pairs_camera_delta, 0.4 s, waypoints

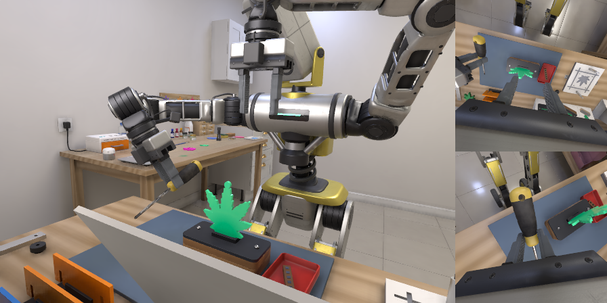R -128 74 625, 46 86 22, 63 -15 -76, 27. L 61 -85 513, -3 98 18, 86 12 -50, 52. Base. Camera 314, 3 -98 -18

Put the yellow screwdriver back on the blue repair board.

R: position x=-14 y=+33 z=+8 rotation rx=-6.9 ry=-21.6 rz=+17.6 grip=-27 | L: position x=+0 y=+0 z=+0
